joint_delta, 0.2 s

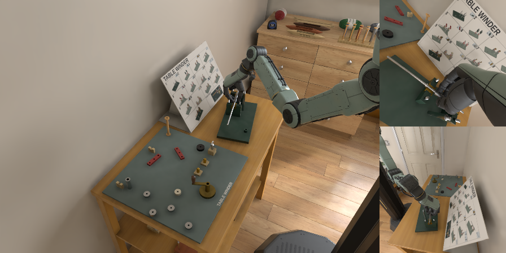R joints 49 35 76 18 -93 -50, 540 -440 90, -21 -6 -98, 98 5 -21, 7, tips 19 42 148, 30 68 150, 7 68 149, -13 52 68. Torso joints 673. Base. Camera 332 761 976, 26 -70 -66, -94 -34 -2

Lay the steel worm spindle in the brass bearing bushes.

R498496508500498503493t502523492i498487495m499489494r500500500 B500500500
